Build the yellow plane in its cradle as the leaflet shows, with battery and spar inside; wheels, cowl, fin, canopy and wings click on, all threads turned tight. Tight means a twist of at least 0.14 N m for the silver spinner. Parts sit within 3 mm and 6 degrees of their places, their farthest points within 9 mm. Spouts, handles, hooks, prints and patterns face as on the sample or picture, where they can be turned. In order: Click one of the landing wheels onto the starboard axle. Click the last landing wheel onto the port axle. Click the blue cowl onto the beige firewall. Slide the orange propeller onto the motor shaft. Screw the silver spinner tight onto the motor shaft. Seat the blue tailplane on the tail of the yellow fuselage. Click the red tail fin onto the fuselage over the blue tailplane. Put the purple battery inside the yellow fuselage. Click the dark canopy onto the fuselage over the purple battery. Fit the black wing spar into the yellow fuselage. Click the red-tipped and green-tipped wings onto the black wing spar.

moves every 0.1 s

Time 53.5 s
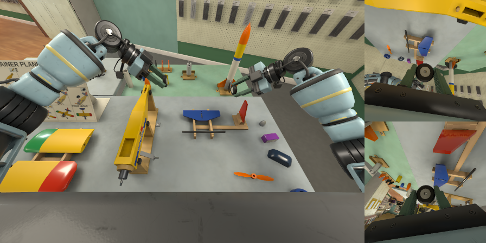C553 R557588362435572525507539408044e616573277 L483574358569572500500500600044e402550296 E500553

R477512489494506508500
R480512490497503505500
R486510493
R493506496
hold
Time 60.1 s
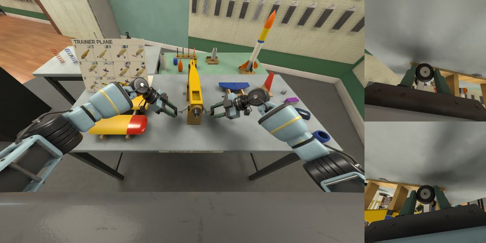C553 R539620357431568525500534406044e608589273 L492620358568573499501500600044e413571294 E500553

hold
hold
hold
R496501500500500501500 L505499500500501499500
R491501501 L510499500
R488500501 L512500500
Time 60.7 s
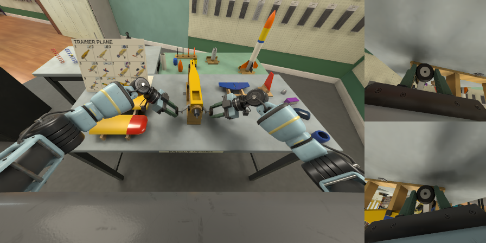C553 R537620357430567525500534406044e607589273 L494620358569573499502500600044e414572294 E500553

R487499500 L512499500
R485499498500499501500 L515497497500501499500
R484497496500497503500 L517494495500502497500
R477495494500496505500 L524491493500503495500
R471494493500495505500 L530490491500504494500
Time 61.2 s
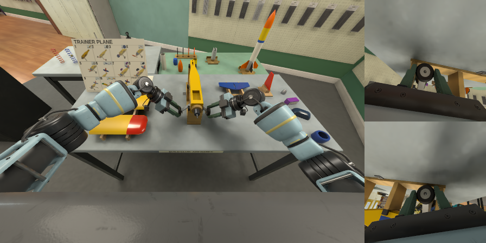C553 R534619357430567524501534406044e605589274 L497619357568573498502500600044e416571295 E500553

R471496494 L530492491
R476498495 L522497493
R486499498501498503500 L511502497499501497500
R496501501501500501500 L501506500499499499500
R503503503501500500500 L493508502499499501500
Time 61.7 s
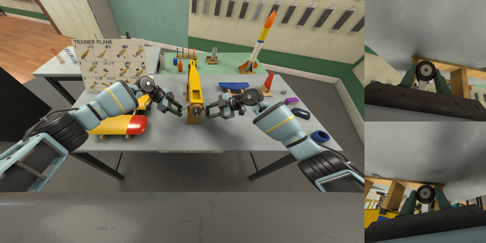C553 R532619356430567523501534406044e604589274 L500617357570572498503499600044e417571295 E500553

R509503504501501500500 L487509503499498502500
R510501503500501499500 L486507503
hold
R510499502 L485505502
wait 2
R506501502 L492504502
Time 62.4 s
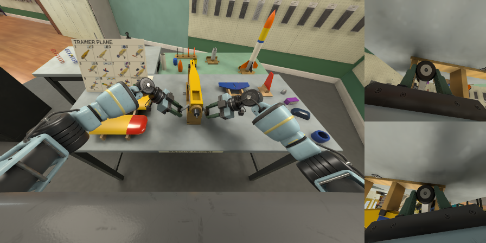C553 R532620357429567523501534406044e604590274 L500618357570571499503498600044e416572295 E500553

R503502501 L497503502
L498502502
R502501500499501499515 L498501502497498502515
hold
R501501500 L499501500
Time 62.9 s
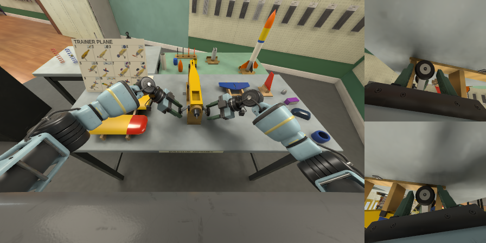C553 R533620357430567524501534406059e605590274 L500619358569573499502499600059e417571295 E500553

hold
hold
hold
R500499500 L499499501
R505495499 L495495500
R510490497501500500519 L490489500
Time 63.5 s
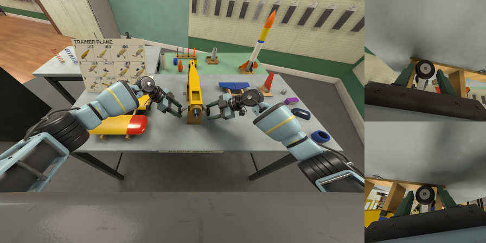C553 R534619357430568524501534406059e605589274 L499618358568573499501500600059e417571295 E500553

R512487496501499499500 L484481499501501501500
R511486496502497498500 L479475498502503502500
R509487498505494496500 L473475496505506505500
R507491499507492493500 L471478494508508508500
R506494500509490491500 L473482494510510509500
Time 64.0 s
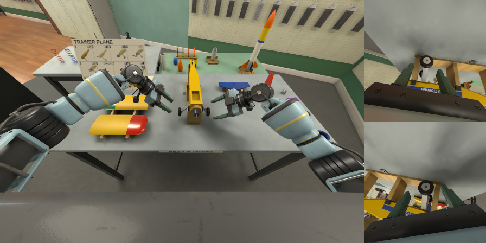C553 R539613355433570523511541409078e610586273 L486606356563578500509493599059e406563294 E500553

R507494500510488491500 L475485494511511510500
R507494501511488490500 L475487495511511511500
R507495501511488490500 L475487495510511511500
R507495501510488490500 L475488495510511510500
R508495501510488490500 L475488495511511510500
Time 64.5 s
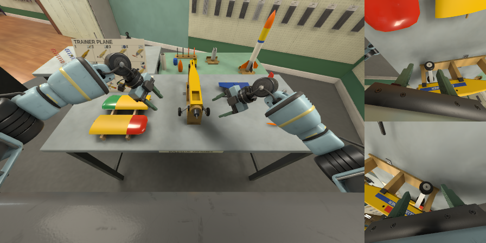C553 R543610356441577524539553425078e612581275 L472598353547588505533477592059e396555292 E500553

R508495502510488490500 L476488495511511511500
R508495502510488490500 L475488495510511511500
R508496502511488491500 L475488496510511510500
R508496503511488491500 L475488496511511510500
R509496503510488490500 L475489495511510511500
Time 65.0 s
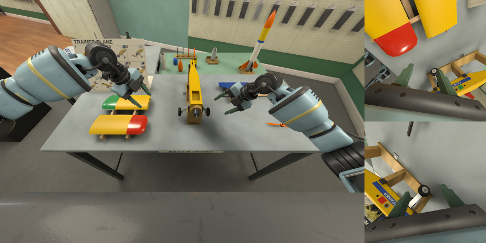C553 R548607357450582528564557448078e614577276 L458591351530594517556468576059e388548287 E500553

R509495503510488490500 L475488495510510511500
R509496503511488490500 L475488495510511510500
R508497503511488490500 L475488496511511510500
R508497503510488490500 L475488496510510510500
R509496503510488490500 L474488496510510511500
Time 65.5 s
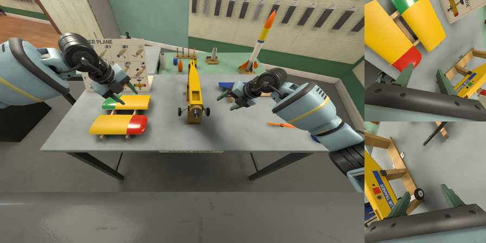C553 R552606358458584534582551474078e617574276 L446585348518594530574468558059e379544280 E500553

R509496504511488490500 L474488496511511511500e484490483
R509497504511488491500 L475488496511511510500
R509497503510488491500 L476487495510511510500
R509497504510488490500 L476487495510510510500
R508497504511489490500 L475488496511510510500
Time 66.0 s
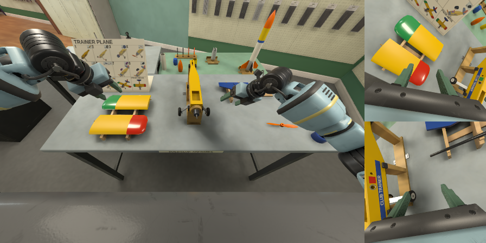C553 R557604360465584542593537504078e620572274 L432578346507589546590475535059e370540269 E500553

R508497504511489490500 L475488496511511511500
R509497504510488490500 L475487496511511511500
R509497504510488490500 L476487496510510510500
R509497504510488491500 L474486495510510510500
R509497505510489491500 L472485494510510510500
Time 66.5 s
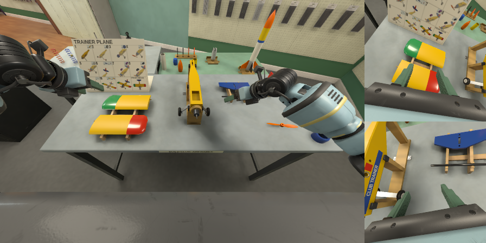C553 R562602363470580552593513534078e623570271 L416570343500577564599491510059e362539255 E500553

R510496505509490492500 L469484493508508508500
R511497505507492494500 L468485493506506505500
R513497505504496496500 L475488494503503502500
R514497505 L483492495501501501500
R509498504500500500500 L491495498
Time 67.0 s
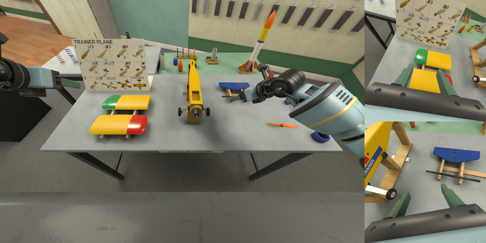C553 R569600366471577558589500545078e626568269 L402563339500571571600500500059e357539240 E500553

R503500502
hold
hold
B501500499
B502499493
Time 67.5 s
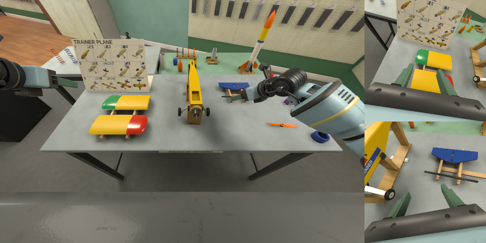C553 R570600366471577557589500545078e626568269 L401563339500571571600500500059e357538239 E500553

B505498482
B510497469
B514496457
B517495446
B519495438
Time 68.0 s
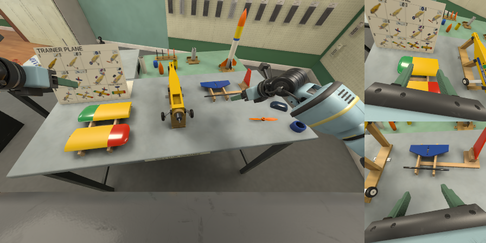C553 R570600366471577557589500545078e624568271 L401563339500571571600500500059e356538235 E500553

B520494432
B522493428
B523493426
B522493427
B521493430
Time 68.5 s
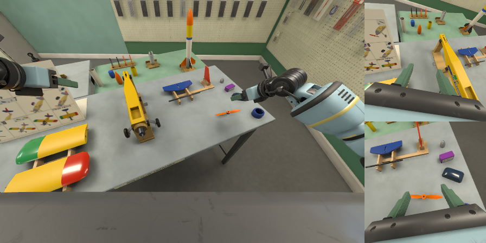C553 R570600366471577557589500545078e626568269 L401563339500571571600500500059e357538239 E500553

B519494435
B517495444
B514495454
B511497464
B507498476
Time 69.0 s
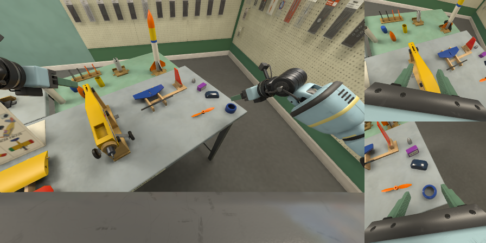C553 R569600366471577557589500545078e625568270 L401563339500571571600500500059e356538237 E500553

B503499490
hold
hold
hold
hold
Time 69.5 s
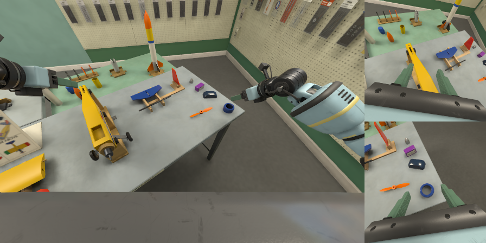C553 R570600366471577557589500545078e626568269 L401563339500571571600500500059e357538239 E500553

R500508501
R499516502
R498524504
R498529505
R498526505
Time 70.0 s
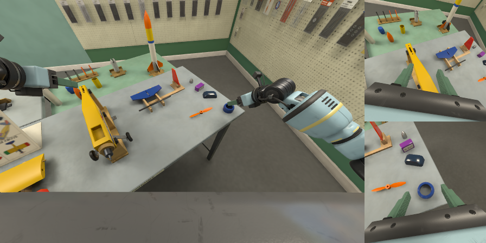C553 R569611368471577557589500545078e624572269 L401563339500571571600500500059e357538239 E500553

R498519504
R500509502
hold
R500500500
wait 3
R496506502
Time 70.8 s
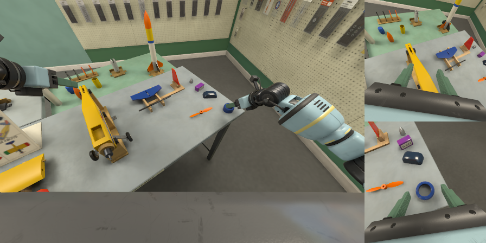C553 R568615369471577557589500545078e623574270 L401563339500571571600500500059e357538239 E500553

R493514504
R494521506
R496524507500500501500
R496521506
R498514504500500500500
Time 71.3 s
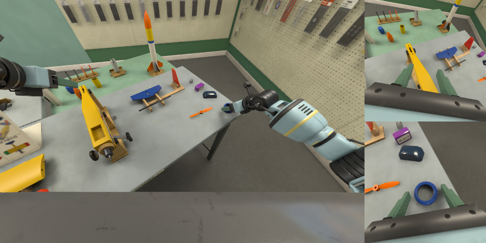C553 R565625372470576557589501545078e618578272 L401563339500571571600500500059e357538239 E500553

R499507502
hold
hold
R500500499500500500460
R500500500500500500460
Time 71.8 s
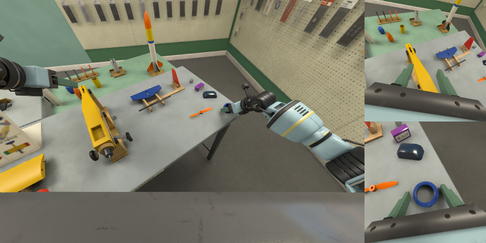C553 R565627372471577557589500545069e617579272 L401563339500571571600500500059e357538239 E500553

R500500500500500500460
R500499500500500500490
R500500500500500500490
R500500500500500500490
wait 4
R500492500 L504503497499498500517
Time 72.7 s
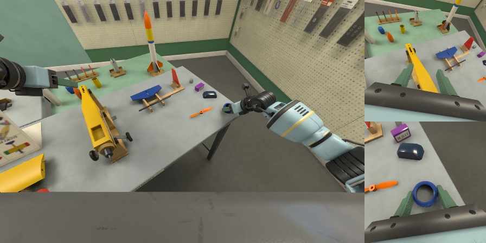C553 R565627372471577557589500545058e617579272 L401563339500571571600500500059e357538239 E500553

R499484499 L508505493499495500500
R495475494501499500500 L510507491498491500500
R489471486503497499500 L510509490497488500500
R480472477507495498500 L511510489497485501500
R473477469511492498500 L511512488496482501500
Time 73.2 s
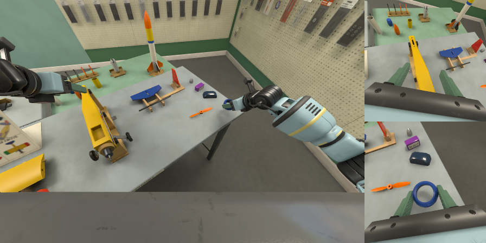C553 R560614366469574560587496549058e621576269 L407567334487573567598500518076e358539246 E500553

R471484467513490497500 L511513488496481500500
R471489469514489497500e510502484 L511514488496482500500
R471492471514489497500 L509515489496483501500
R472494471514489497500 L508516490496483501500
R471495471514488497500 L507516492496486500500
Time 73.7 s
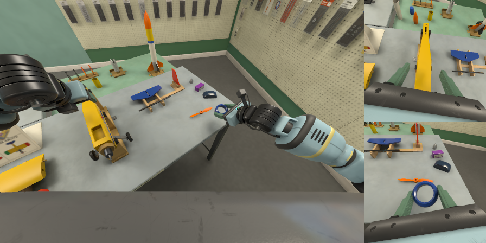C553 R544608349460558571575477562058e626579260 L412575328466577553586503550076e365541261 E500553

R471495472514489497500 L505515494497490500500
R474496475513490497500 L503514496499494500500
R478497479511492498500e496515489 L502513498
R478498479510492498500e486533480 L501511499
R476498477510491497500e473551467 L501506500e500499500
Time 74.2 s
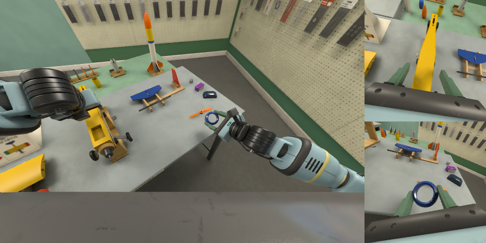C553 R530605335449543574562459567058e623589252 L414582326461579548581504559076e367544264 E500553

R475498476511491497500e464554459
R473498474513490497500e461547458
R470498472514490496500e463537461
R468497472514489496500e467528466
R467496472515489497500e472519472
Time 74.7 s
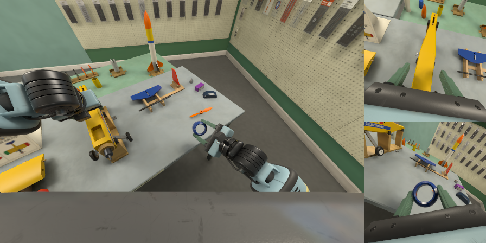C553 R515603320437528572546439564058e604612232 L414583326461579548581504559076e367543265 E500553

R466497472515488497500e478514477
R466496472514488496500e482509483
R465496473514488496500e486506489
R465496473515488497500e489505494
R465496474514488497500e491504499
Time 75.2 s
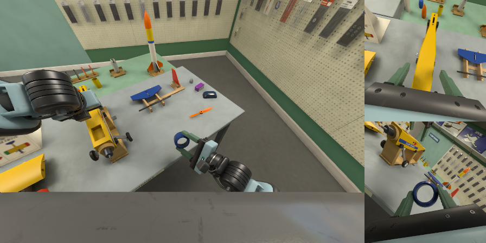C553 R496600305424513563529420552058e594618223 L414583326461579548581504559076e367544265 E500553

R465497474514488496500e489504501
R464497475514489497500e487504502
R463497475514489497500e485505504
R464496477514488496500e484504508
R463496478514488496500e484504511
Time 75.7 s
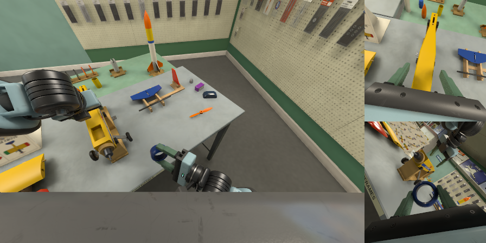C553 R476598291412503548514407532058e586620224 L414583326461579548581504559076e367543265 E500553

R462496479515488497500e482503515
R461496481515488497500e479503517
R456497484513489497500e471503518
R451496489512490497500e463502520
R453496498509493498500
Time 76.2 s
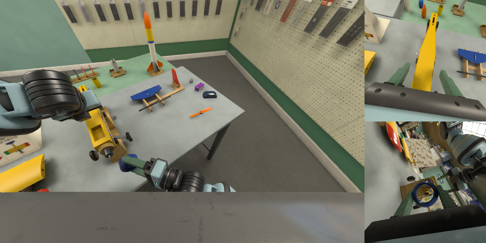C553 R452596282404497529505400508058e571622233 L414583326461579548581504559076e367544265 E500553

R460498509506496498500
R471499514503498499500
R482499514
R492500510
hold
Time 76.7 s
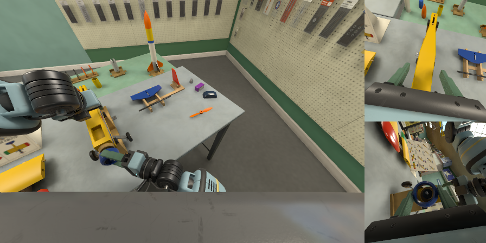C553 R438595287403497524503400503058e559620244 L414583326461579548581504558076e367544264 E500553

hold
hold
hold
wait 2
R500499500 L497506503500500499500
R500499500500499500500 L495513506501500498500
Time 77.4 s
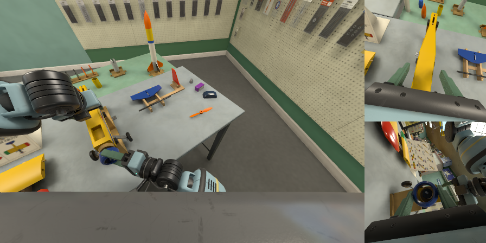C553 R438595287403497525503400503058e559620244 L413584327462579548581504558076e367544264 E500553

R499498500 L495521505502500498500
R499498501 L497525504502500498500
R499498501501499501500 L499523502
L500517500
R500500501 L501509500
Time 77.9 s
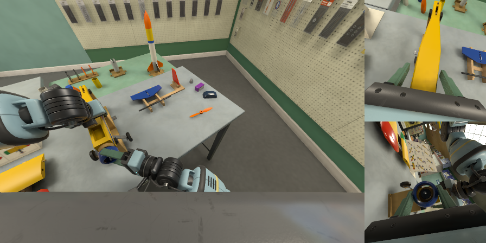C553 R438595288403497523504400502058e560619246 L412595328464579550581500558076e366548262 E500553

hold
hold
L500500500500500500460
L500500500500500500460
L500500500500500500460
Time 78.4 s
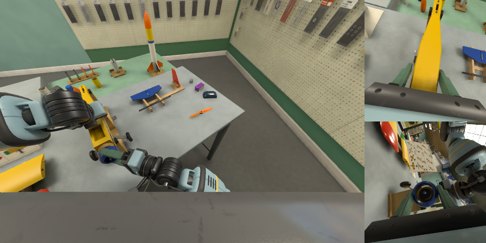C553 R438594288403497523504400502058e560619246 L412596328464579550581500558057e366549262 E500553

L500500500500500500460
L500500500500500500490
L500500500500500500490
L500500500500500500490
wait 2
R497499504
R494499507
R493499509
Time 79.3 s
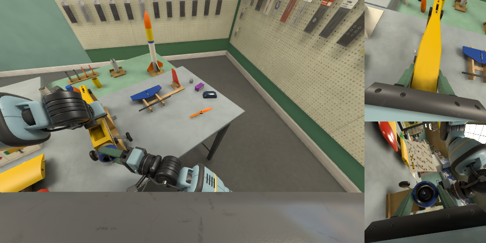C553 R436594289403496523504400502058e559618248 L412596328464579550581500558051e366549262 E500553

R494501509 L500500499
R497499510501501500500 L504503496499501500500
R500498510501502500500 L507506494497502499500
R502497513501503500500 L511509490496503498500
R502496516502504501500 L514511487494504498500
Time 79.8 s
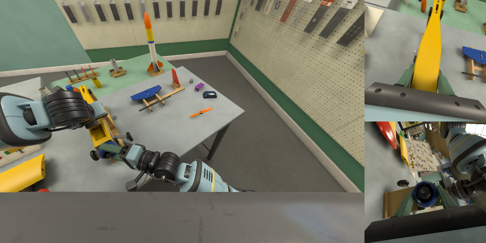C553 R435594292403497522504400502058e558617252 L413596329464579550581500559051e366549263 E500553

R501496517 L514512487
R501496516 L512511488
R499497511501503500500 L507507493496503499500
R499498506501502500500 L502503497498502500500
R499499501500501500500 L497499501500501501500
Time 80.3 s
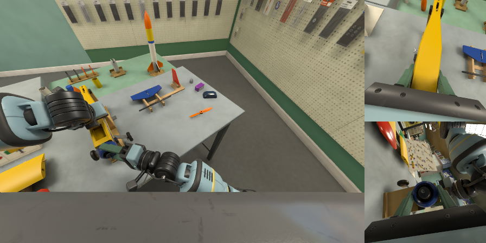C553 R435594292403497523504400502058e558617252 L413596328464579549581500559051e366549263 E500553

R499499498 L494496504502500501500
R500500497 L493496505502499502500
R501500496500500500500
hold
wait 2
R502500497 L498499502501499501500
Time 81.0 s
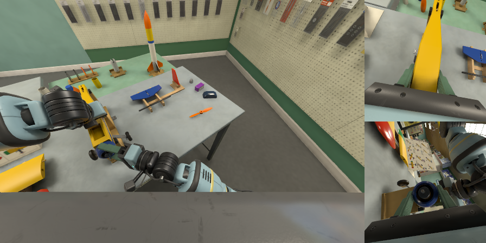C553 R434594292403496523504400502058e557617251 L412596328464579550581500558051e366549262 E500553

L500500500
R502500498 L500501499500500501500
R501499498500500500516
hold
hold
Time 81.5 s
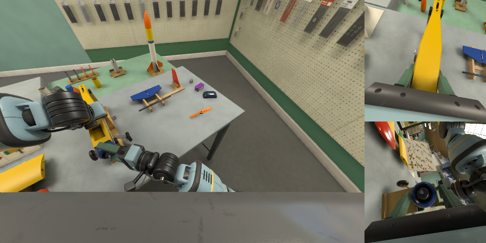C553 R435594291403496523504400502074e557618250 L412596328464579550581501558051e366549262 E500553

hold
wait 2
R501501500
R507501498
R514500496
R520499495
